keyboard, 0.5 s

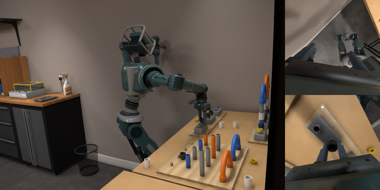R 359 517 1512, 0 100 -1, -50 0 87, 29. L 116 174 2141, 0 100 -1, 7 -1 -100, 110. Base. Camera 585, -2 21 98, 100 8 0

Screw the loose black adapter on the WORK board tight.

R> e51 x29
